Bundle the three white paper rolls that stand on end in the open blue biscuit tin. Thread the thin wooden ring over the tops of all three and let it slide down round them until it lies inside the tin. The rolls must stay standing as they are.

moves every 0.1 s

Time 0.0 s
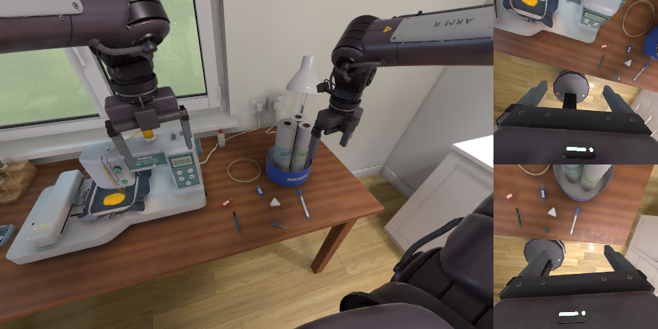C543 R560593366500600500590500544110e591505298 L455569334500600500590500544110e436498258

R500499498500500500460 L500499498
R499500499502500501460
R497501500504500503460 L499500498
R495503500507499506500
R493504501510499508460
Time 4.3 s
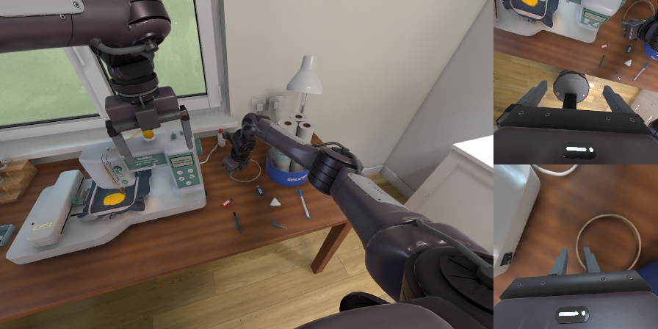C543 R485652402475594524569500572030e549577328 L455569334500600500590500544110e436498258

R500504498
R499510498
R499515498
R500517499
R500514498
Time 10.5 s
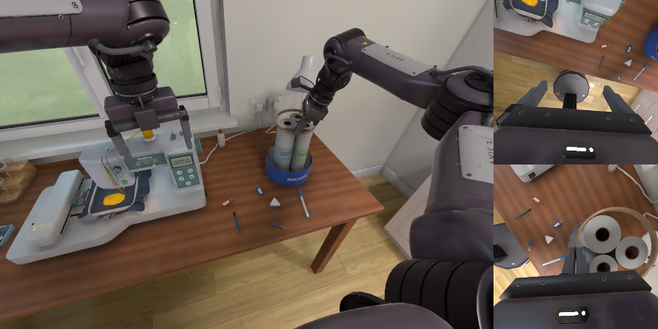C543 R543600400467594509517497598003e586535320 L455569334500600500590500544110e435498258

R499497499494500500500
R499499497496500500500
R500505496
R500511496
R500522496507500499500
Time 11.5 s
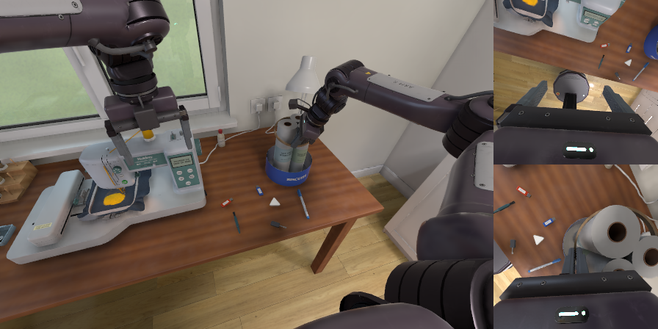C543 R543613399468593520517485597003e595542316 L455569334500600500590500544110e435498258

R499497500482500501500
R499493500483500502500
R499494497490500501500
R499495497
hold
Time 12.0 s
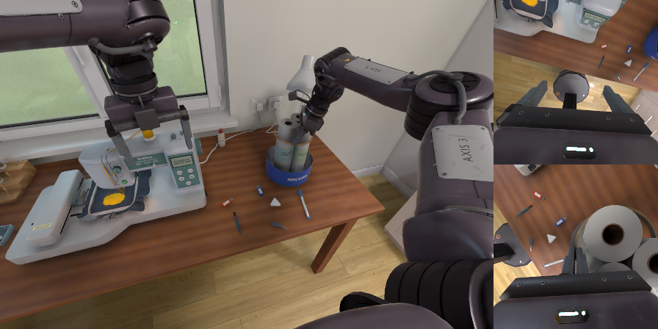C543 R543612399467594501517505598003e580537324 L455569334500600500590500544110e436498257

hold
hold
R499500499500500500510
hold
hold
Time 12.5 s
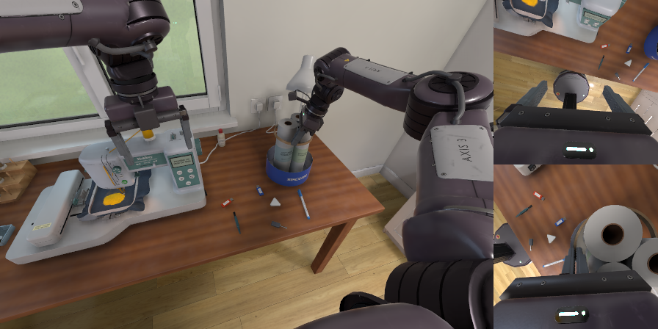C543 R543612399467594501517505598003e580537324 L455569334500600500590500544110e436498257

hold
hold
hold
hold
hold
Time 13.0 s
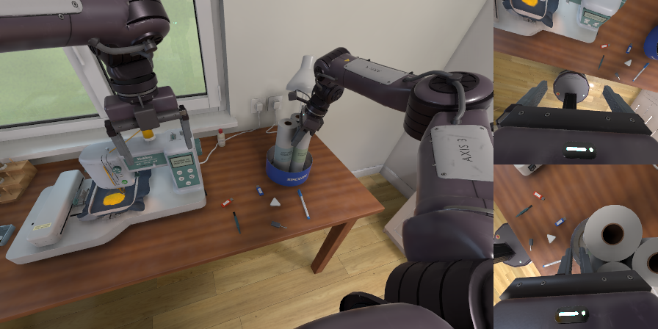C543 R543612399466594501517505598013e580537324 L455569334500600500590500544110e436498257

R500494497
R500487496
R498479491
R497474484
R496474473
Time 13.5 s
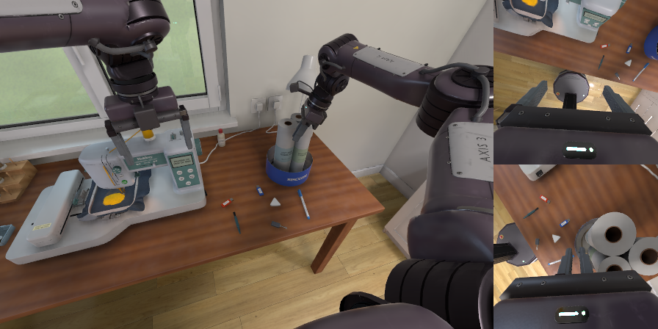C543 R542602395466594501517505598013e583534321 L455569334500600500590500544110e436498257

R494478464500500500537e527494482
R494482464e525496482
R495486468e519499485
R495491477e511501491
R496494485
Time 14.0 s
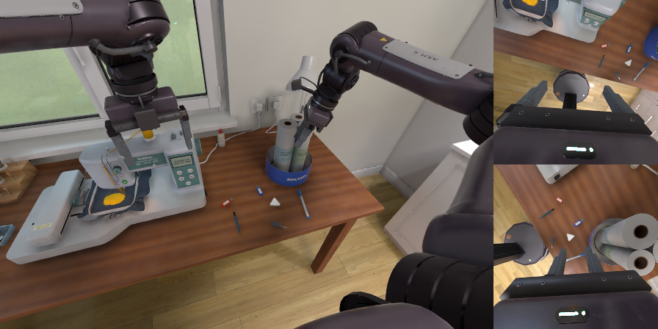C543 R540595379466594502517504598044e597533312 L455569334500600500590500544110e435498258

R498497492
hold
hold
hold
hold
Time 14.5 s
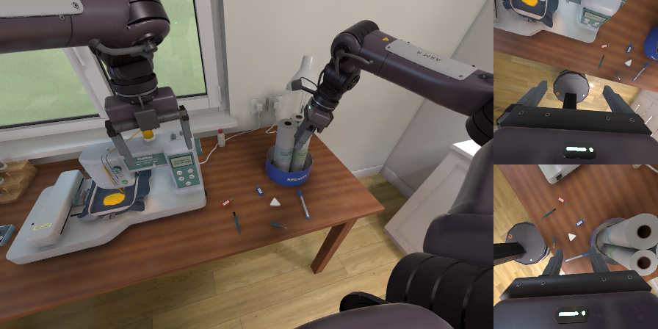C543 R540595378466594501517505598050e597533311 L455569334500600500590500544110e436498258

hold
hold
hold
hold
hold
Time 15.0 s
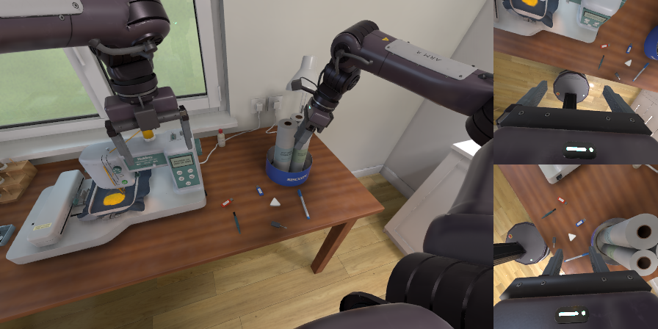C543 R540595378466594501517505598050e597533311 L455569334500600500590500544110e436498258

done
